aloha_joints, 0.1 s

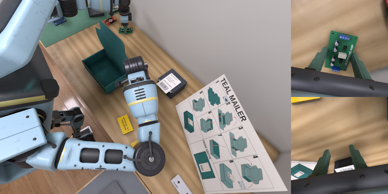R joints 104 40 -71 115 72 -103 72, 493 -181 115, 17 -7 -98, 5 100 -6, 46. L joints 111 27 -90 37 88 -81 -18, 682 349 16, 0 0 -100, 49 87 0, 57. Torso joints 369. Base. Camera 289 -467 769, 27 35 -89, 84 -53 5
[1.937, 0.469, -1.574, 0.654, 1.543, -1.419, -0.321, 0.52, 1.818, 0.699, -1.242, 2.009, 1.251, -1.800, 1.259, 0.42, 0.369, 0.000, 0.000, 0.000]

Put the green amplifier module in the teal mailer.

[1.976, 0.492, -1.561, 0.697, 1.539, -1.465, -0.301, 0.47, 1.818, 0.700, -1.242, 2.009, 1.251, -1.799, 1.259, 0.42, 0.369, 0.000, 0.000, 0.000]
